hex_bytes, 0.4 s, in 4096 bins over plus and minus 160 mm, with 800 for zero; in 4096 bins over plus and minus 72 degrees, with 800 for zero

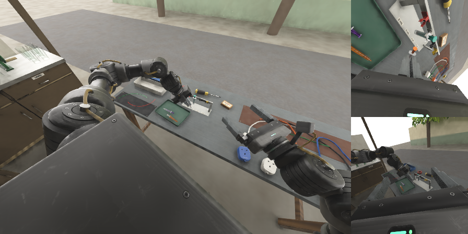R 219 307 248, -40 7 91, 91 -5 40, 110. L 82 525 507, 54 84 7, 83 -54 13, 6. Camera 636, 0 79 61, 100 0 0

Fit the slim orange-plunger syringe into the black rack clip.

8008008008008008000007B78AC89681E8E89A6FF3
